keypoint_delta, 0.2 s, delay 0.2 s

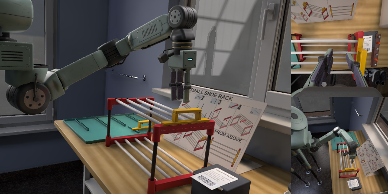R 127 125 776, 9 100 4, 47 -1 -88, 39. Base. Camera 1200, 1 18 98, 100 -7 0

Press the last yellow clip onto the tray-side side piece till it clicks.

R496516600495501500496501500 B500500500
